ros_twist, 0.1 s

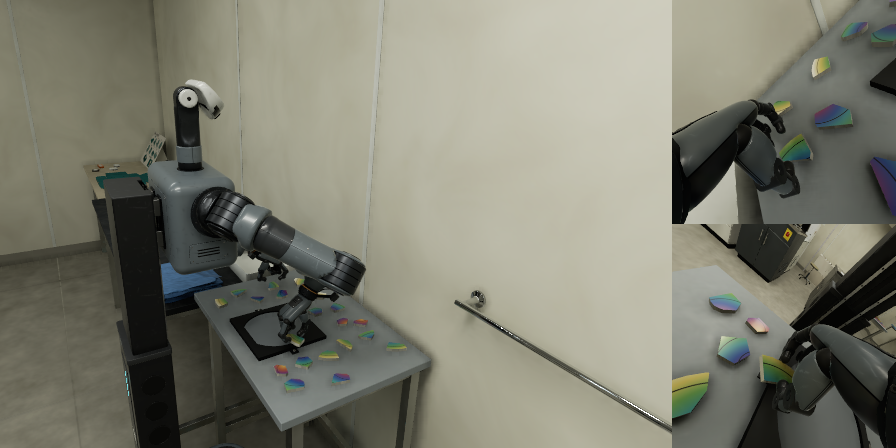R 296 -126 41, -1 -1 -100, -100 -5 1, 14, tips 16 25 109, 26 65 109, 6 45 64, -14 43 57. L 410 286 29, 0 1 -100, -99 11 0, 28, tips 17 -16 108, 27 -77 109, 6 -44 75, -13 -40 66. Base. Camera -241 -1179 854, 51 79 -34, 85 -53 4

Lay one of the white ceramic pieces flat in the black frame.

right_twist: {linear: {x: -0.131, y: 0.119, z: -0.007}, angular: {x: 0.02, y: 0.00, z: 1.81}}
right_gripper: {position: 0.000}
right_thumb: {thumb_x: 0.000, thumb_y: 0.000, thumb_z: 0.000}
right_index: {index_x: 0.000, index_y: 0.000, index_z: 0.000}
right_middle: {middle_x: 0.000, middle_y: 0.000, middle_z: 0.000}
right_ring: {ring_x: 0.000, ring_y: 0.000, ring_z: 0.000}
left_twist: {linear: {x: 0.000, y: 0.000, z: 0.000}, angular: {x: 0.00, y: 0.00, z: 0.00}}
left_gripper: {position: 0.028}
left_thumb: {thumb_x: 0.000, thumb_y: 0.000, thumb_z: 0.000}
left_index: {index_x: 0.000, index_y: 0.000, index_z: 0.000}
left_middle: {middle_x: 0.000, middle_y: 0.000, middle_z: 0.000}
left_ring: {ring_x: 0.000, ring_y: 0.000, ring_z: 0.000}
cmd_vel: {linear: {x: 0.000, y: 0.000}, angular: {z: 0.00}}
